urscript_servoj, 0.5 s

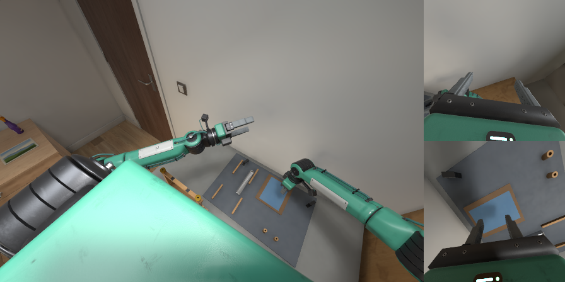R joints 58 21 -92 70 64 -70 -12, 609 -121 144, -1 -4 -100, -92 39 -1, 50. L joints 7 48 -29 126 -52 -2 -17, 541 146 533, 71 -68 20, -41 -17 89, 97. Torso joints 908. Base. Head 32 50. Camera 124 40 934, 54 34 -77, 53 -85 0
servoj([1.0062, 0.3687, -1.6021, 1.2165, 1.1099, -1.2163, -0.2165]) # right
rq_move(139) # right
servoj([0.1197, 0.8292, -0.5014, 2.2046, -0.9111, -0.0299, -0.2975]) # left
rq_move(31) # left
set_torso([0.908])
set_base([0.000, 0.000, 0.0000])
set_head([0.5613, 0.8722])

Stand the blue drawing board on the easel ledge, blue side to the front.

servoj([1.0065, 0.3682, -1.6038, 1.2213, 1.1056, -1.2182, -0.2099]) # right
servoj([0.1128, 0.8288, -0.4934, 2.2066, -0.9117, -0.0260, -0.2972]) # left
set_base([0.021, -0.027, -0.0810])
